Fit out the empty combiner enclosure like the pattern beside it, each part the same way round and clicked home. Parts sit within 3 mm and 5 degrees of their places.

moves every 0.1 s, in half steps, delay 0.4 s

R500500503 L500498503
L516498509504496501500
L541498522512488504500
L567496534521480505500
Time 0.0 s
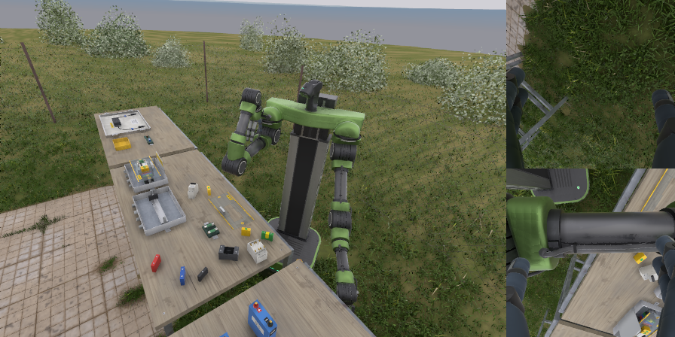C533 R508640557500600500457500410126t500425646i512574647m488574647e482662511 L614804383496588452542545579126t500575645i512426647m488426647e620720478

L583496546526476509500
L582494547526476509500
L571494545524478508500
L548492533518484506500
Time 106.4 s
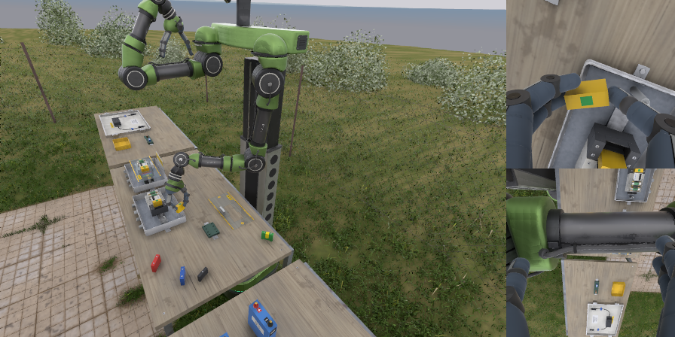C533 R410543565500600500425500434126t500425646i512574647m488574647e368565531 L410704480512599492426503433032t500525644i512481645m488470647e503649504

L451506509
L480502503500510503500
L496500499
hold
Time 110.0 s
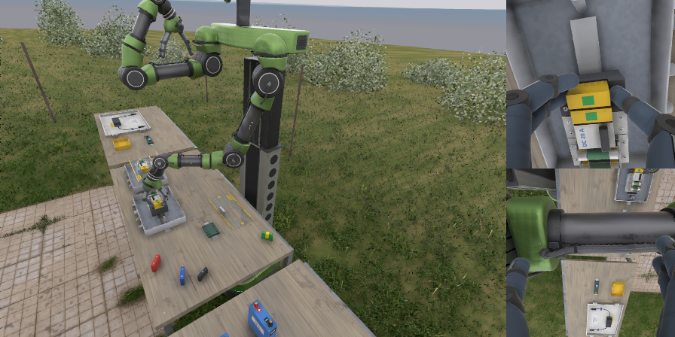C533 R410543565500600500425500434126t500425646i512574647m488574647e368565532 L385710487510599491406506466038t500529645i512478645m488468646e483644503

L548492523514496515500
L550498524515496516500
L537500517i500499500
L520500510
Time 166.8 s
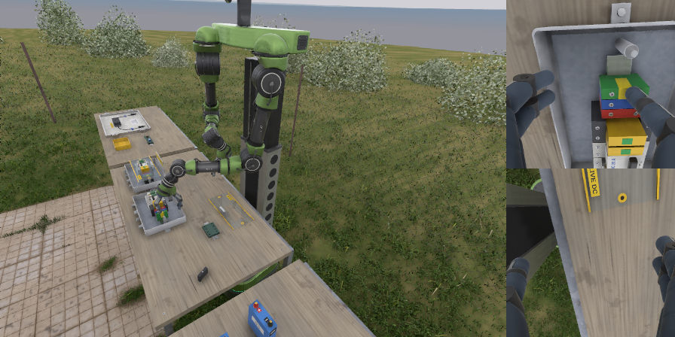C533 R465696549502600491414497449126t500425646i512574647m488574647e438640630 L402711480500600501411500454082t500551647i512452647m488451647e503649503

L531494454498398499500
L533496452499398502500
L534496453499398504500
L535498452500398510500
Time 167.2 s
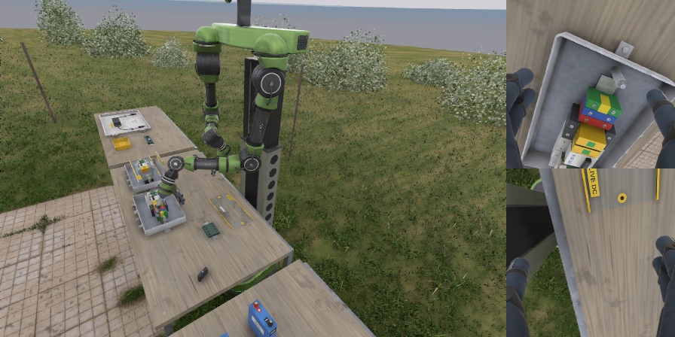C533 R465696549502600491414497449126t500425646i512574647m488574647e438640630 L406706474501600500443500418118t500569645i512434647m488434647e501649503

L538498451501400516500
L539500449503402522500
L541500451506404526500
L540500452506404529500
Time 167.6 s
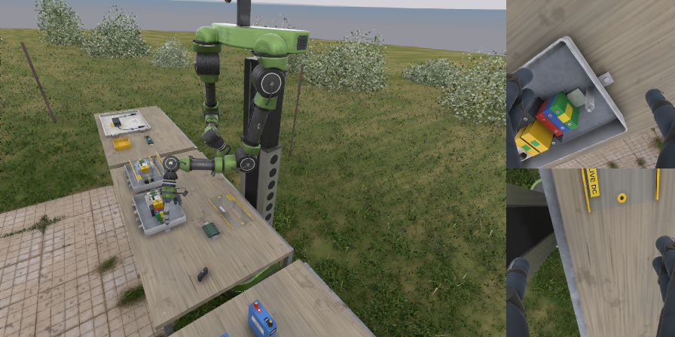C533 R465696548502600491414497449126t500425646i512574647m488574647e438640630 L411705466500600500499500400117t500568645i512434647m488433646e496648501

L537500456509404529500
L533500458510404530500
L532500459513404529500
L531502461517404527500
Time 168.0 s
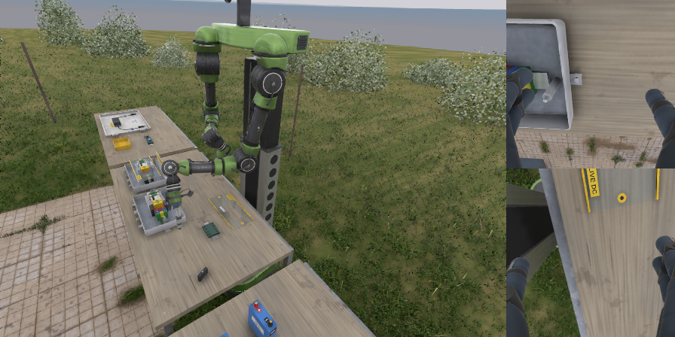C533 R465696548502600491414497449126t500425646i512574647m488574647e438640630 L417705458488599499554505416117t500568645i512434647m488433646e497648499

L530502462518404526500
L529500464520404524500
L529500464520402524500
L529500467521402523500
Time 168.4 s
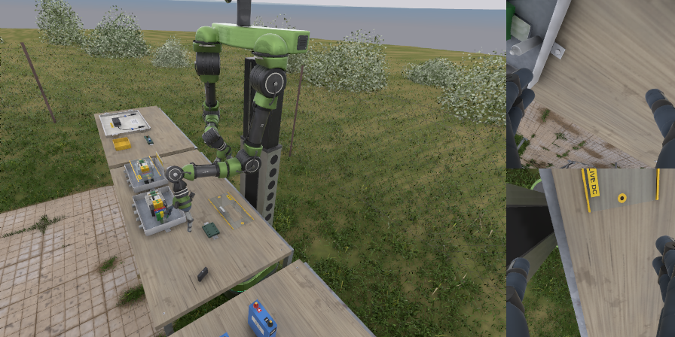C533 R465696548502600491414497449126t500425646i512574647m488574647e438640630 L423705449471596493590524464117t500568645i512434647m488433646e501649497

L526500467522402521500
L526500467524404518500
L526502467525404516500
L526502467527404514500
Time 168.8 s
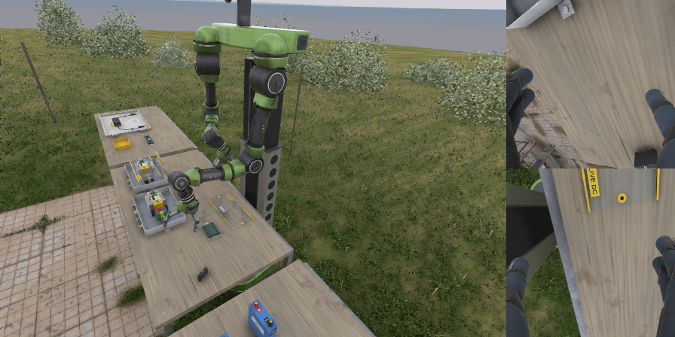C533 R465696548502600491414497449126t500425646i512574647m488574647e438640630 L427706443464592485590539520117t500568645i512434647m488433646e503649496

L526502464528404513500
L526500464529404511500
L527500463529404511500
L528500461531404508500
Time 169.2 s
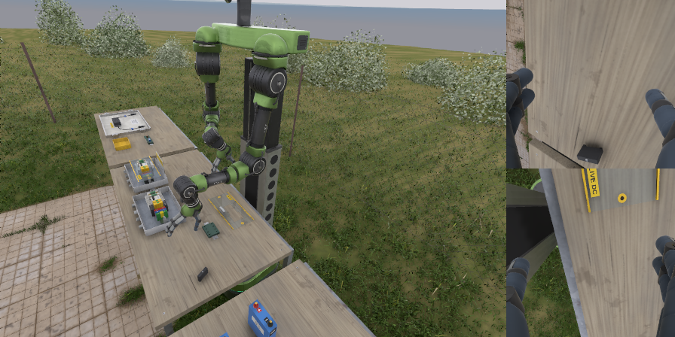C533 R465696548502600491414497449126t500425646i512574647m488574647e438640630 L431706438464591478565541564117t500568645i512434647m488433646e505649495

L529500460532404506500
L529500457532404504500
L530502455532404501500
L533502452530402500500
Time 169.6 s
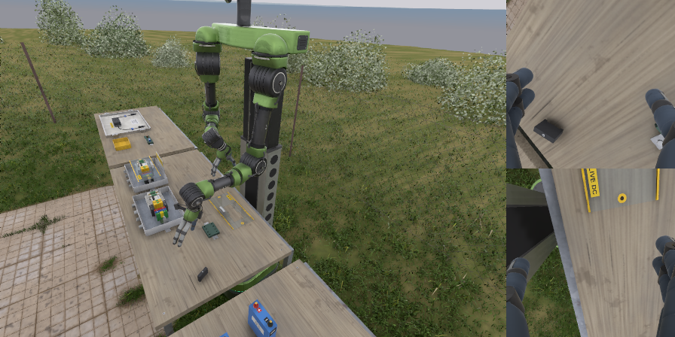C533 R465696548502600491414497449126t500425646i512574647m488574647e438640630 L435706432471592475517531594117t500568645i512434647m488433646e506649493

L534502450528402498500
L534502450524402498500
L534502450518402496500
L534502453512400497500
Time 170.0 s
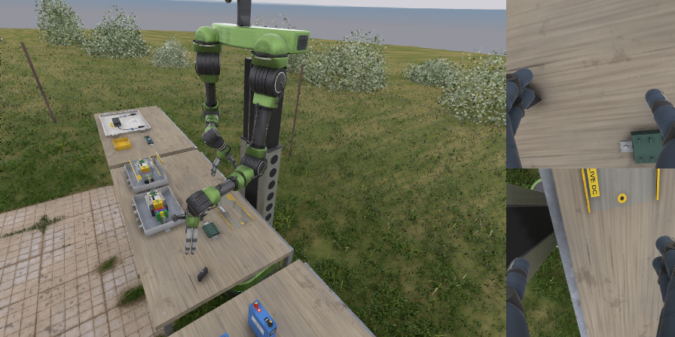C533 R465696548502600491414497449126t500425646i512574647m488574647e438640630 L440707423484597480457511589117t500568645i512434647m488433646e506648489

L533502455508400496500
L532502456504398498500
L531502458501398498500
L531504458498398499500
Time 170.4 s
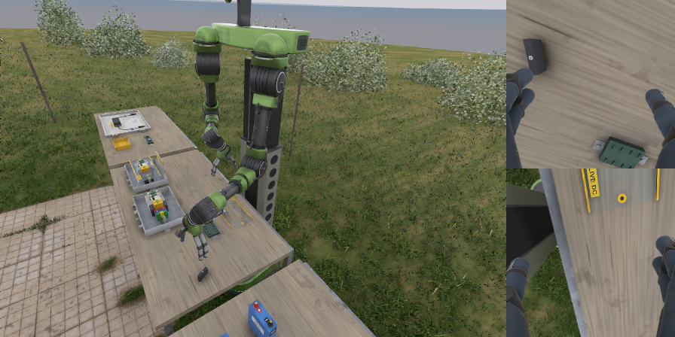C533 R465696548502600491414497449126t500425646i512574647m488574647e438640630 L445707416493599487419502558117t500568645i512434647m488433646e506648487

L531504458497400498500
L528506458497402498500
L527506460495406496500
L522508467496420499500
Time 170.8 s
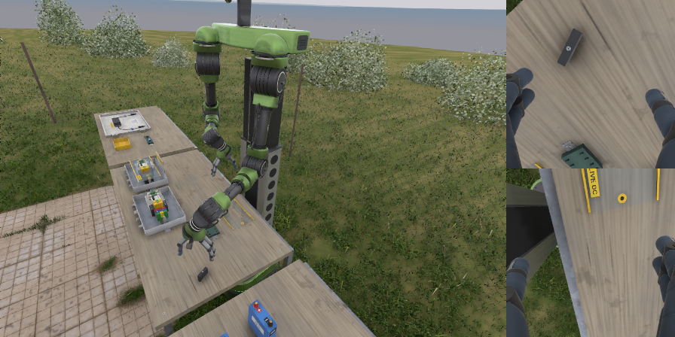C533 R465696548502600491414497449126t500425646i512574647m488574647e438640630 L451708408502600490400503503117t500568645i512434647m488433646e508649489

L517512473496436499500
L512512484497460500500
L508506493498478499500
hold
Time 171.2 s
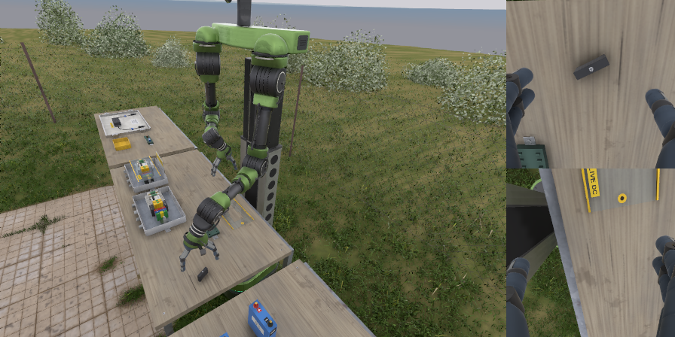C533 R465696548502600491414497449126t500425646i512574647m488574647e438640630 L456709401509599493414504449117t500568645i512434647m488433646e508649489

hold
hold
hold
hold
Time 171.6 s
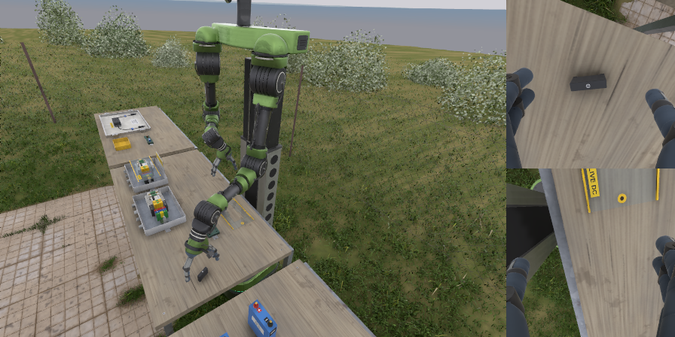C533 R465696548502600491414497449126t500425646i512574647m488574647e438640630 L458711397511599494433503426117t500568645i512434647m488433646e507648488

hold
L500498503
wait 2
L500520503t500493500i500506500m500507500
L502540504t500488500i500511500m500512500
L502552504499500502500t500488500i500511500m500512500
L503548502t500488500i500511500m500512500
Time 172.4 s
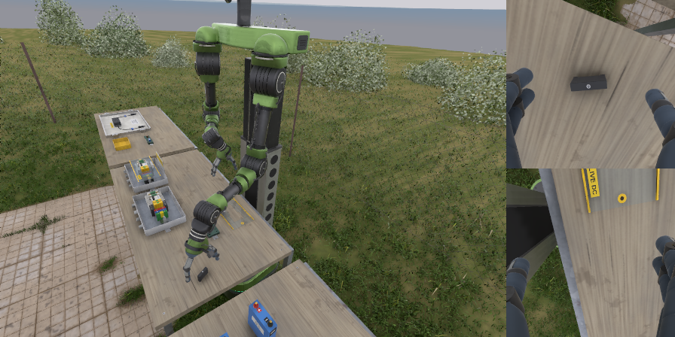C533 R465696548502600491414497449126t500425646i512574647m488574647e438640630 L458711397512599494434504425117t500568645i512434647m488433646e507648488

L502538501t500488500i500511500m500512500
L502526501t500488500i500511500m500512500
L502514501t500488500i500511500m500512500
Lt500488500i500511500m500512500
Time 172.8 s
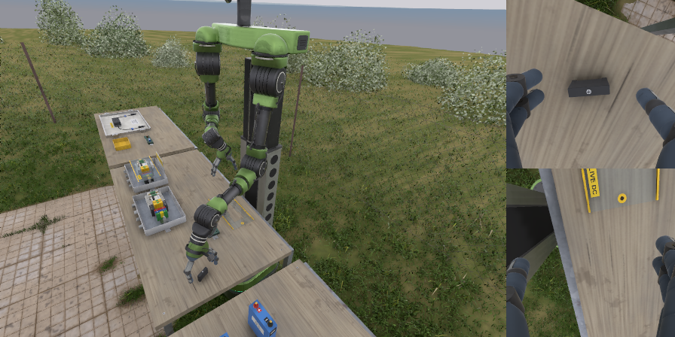C533 R465696548502600491414497449126t500425646i512574647m488574647e438640630 L458717397512599494434503425095t500556646i512444647m488444646e506648488

Lt500488500i500512500m500512500
Lt500489500i500512500m500512500
Lt500495500i500510500m500505500
Lt500496500i500506500m500505500
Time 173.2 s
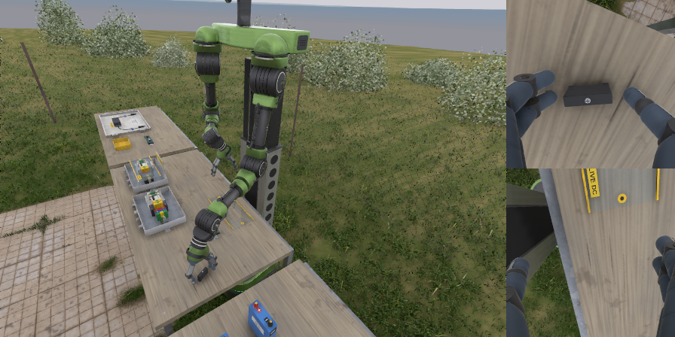C533 R465696548502600491414497449126t500425646i512574647m488574647e438640630 L458722397511599494434503425067t500542646i512457647m488459647e506648487

Li500501499m500502499
L500500503t500493498i500502499m500505499
Lt500489497i500505498m500508498
Lt500489497i500506499m500510498
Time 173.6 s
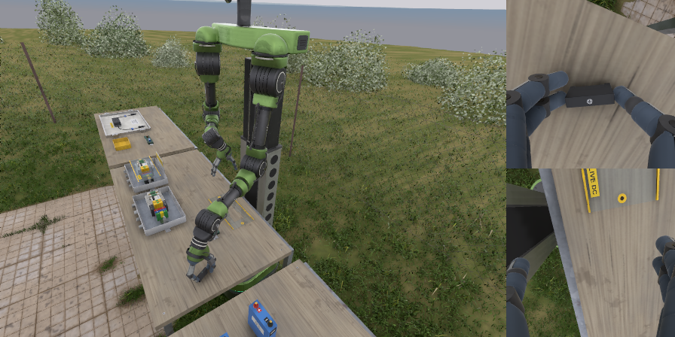C533 R465696548502600491414497449126t500425646i512574647m488574647e438640630 L458722397511599494434503425046t500532646i512470647m488468647e506648487

L498490506500512500500i500506499m500512498
L492478514499534502500m500513498
L484468525499560502500t500491498m500514497
L477466535499582502500
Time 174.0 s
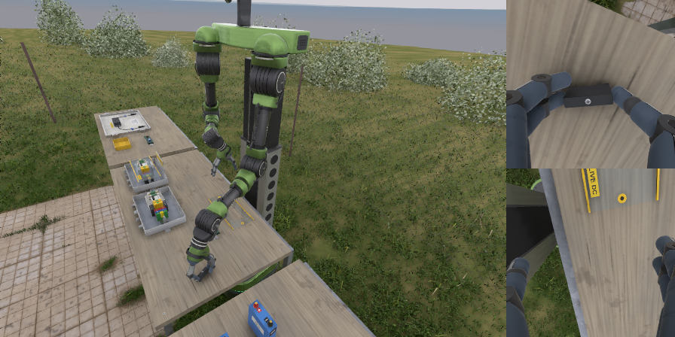C533 R465696548502600491414497449126t500425646i512574647m488574647e438640630 L458722397511599494434503425041t500529645i512474646m488467646e506648487

L472468539500594500500
L469472539500602500500
L467474538499604502500
L469478539499604502500
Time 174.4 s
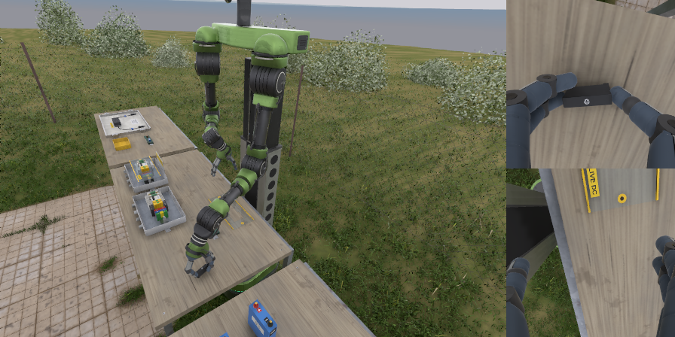C533 R465696548502600491414497449126t500425646i512574647m488574647e438640630 L456719400509599491419502441038t500528645i512478645m488467647e507649489

L468480541498604503500
R502500501 L467480542496604502500
L468480544492604501500
L467480545488602503500
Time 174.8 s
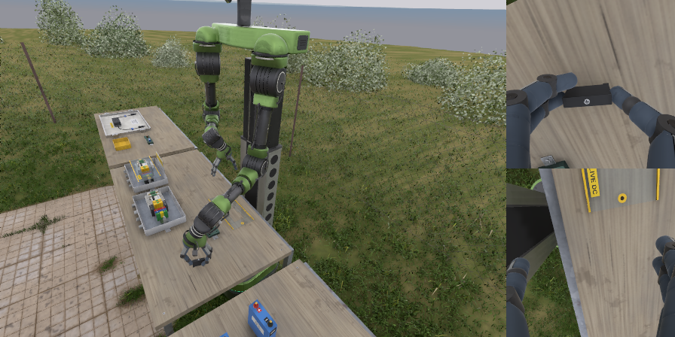C533 R465696548502600491414497449126t500425646i512574647m488574647e438640630 L451714406503599487400503495038t500528645i512478645m488467647e508649490

L467482545483602503500
L466482547478600503500
L466482547473598503500
L466484547470598503500
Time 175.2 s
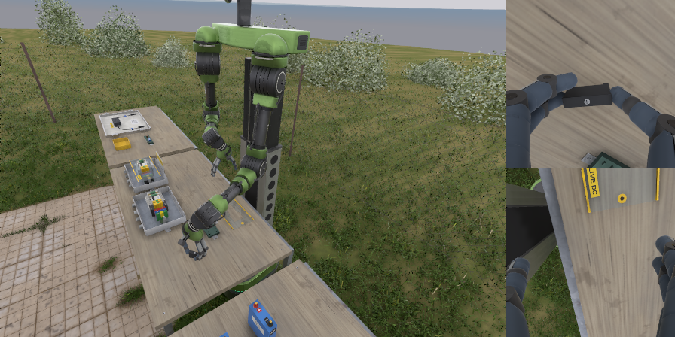C533 R465696548502600491414497449126t500425646i512574647m488574647e438640630 L445711413494599484415503552038t500528645i512478645m488467647e507648488

L468486544467598501500
L469486542467598498500
L471486540466598495500
L472488539468598494500
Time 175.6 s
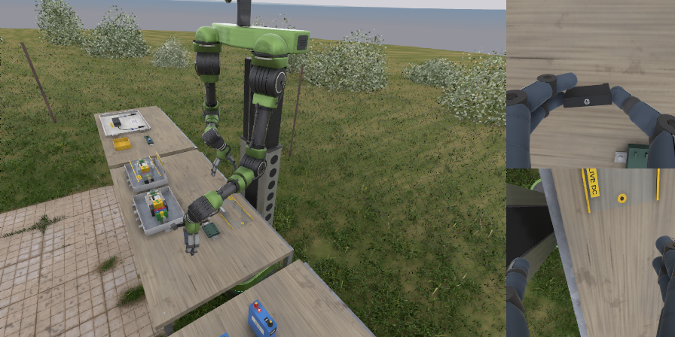C533 R465696548502600491414497449126t500425646i512574647m488574647e438640630 L439709420481596478457512589038t500528645i512478645m488467647e505648488

L473488537470598490500
L474488536471598489500
L475488534472598487500
L475490534473598486500
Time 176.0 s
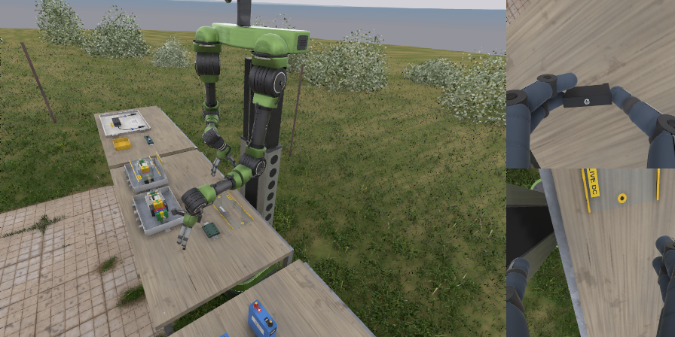C533 R465696548502600491414497449126t500425646i512574647m488574647e438640630 L433706427469591474511531594038t500528645i512478645m488467647e505649491

L474490533475598484500
L474490533476598482500
L474488533478598479500
L474488533479598477500
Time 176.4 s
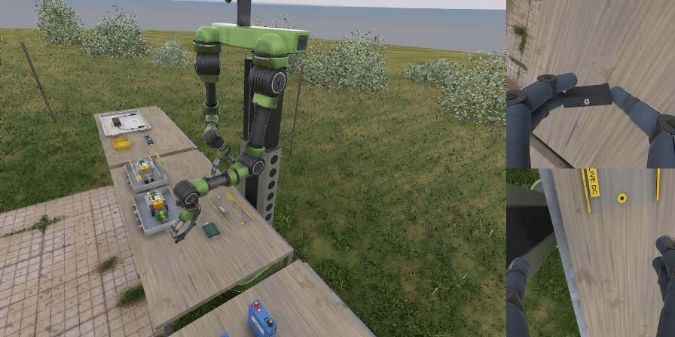C533 R465696548502600491414497449126t500425646i512574647m488574647e438640630 L428704434460590480566543561038t500528645i512478645m488467647e502648492

L472488532482598474500
L471490533482598474500
L470490535483598473500
L468490536484598471500
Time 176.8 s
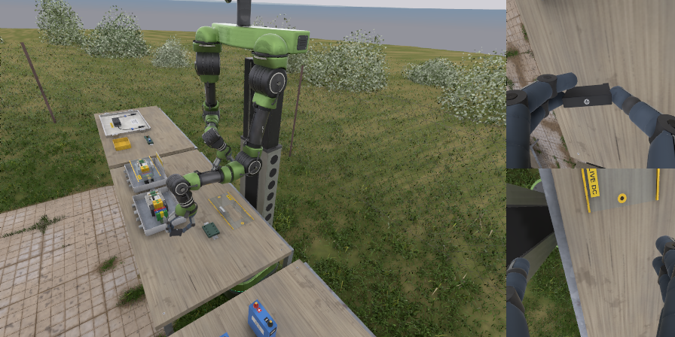C533 R465696548502600491414497449126t500425646i512574647m488574647e438640630 L424703438461591489590540516038t500528645i512478645m488467647e500648493

L467490538488598469500
L465490541489596467500
L464490543492596467500
L463492544495598466500
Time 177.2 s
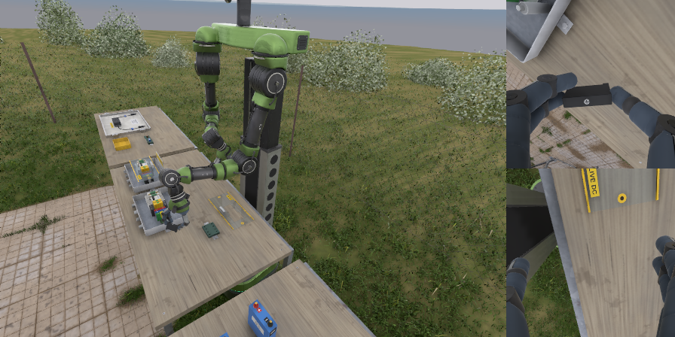C533 R465696548502600491414497449126t500425646i512574647m488574647e438640630 L419702444472596499588525461038t500528645i512478645m488467647e495647493

L460492545497598470500
L461494546497600473500
L461494546500600480500
L464496546499602484500
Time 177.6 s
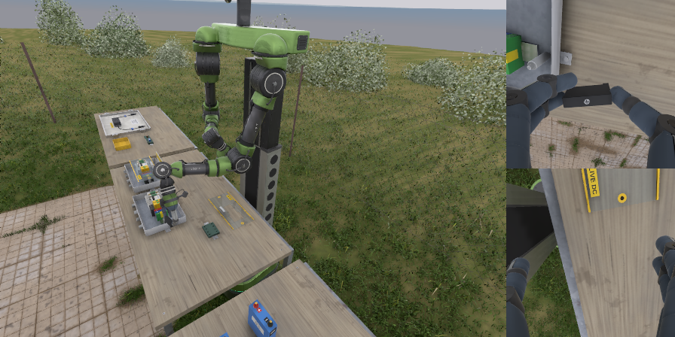C533 R465696548502600491414497449126t500425646i512574647m488574647e438640630 L412700452495600504550506414038t500528645i512478645m488467647e488645495

L467500545500602490500
L469502542499602494500
L469506542500602500500
L471508540500602500500
